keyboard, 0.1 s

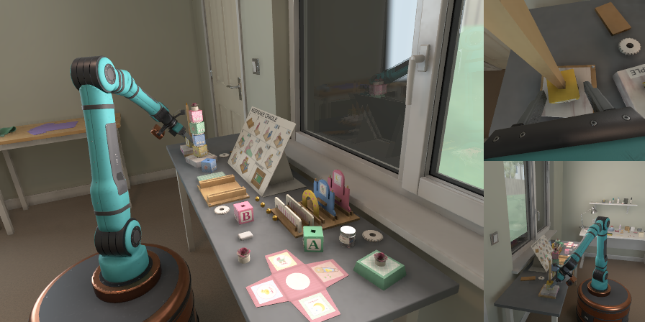R -329 472 1673, 53 78 34, 53 0 -85, 72. Base. Camera 553, -3 35 94, 100 7 0

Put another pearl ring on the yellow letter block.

> a8 r14 s4 e1
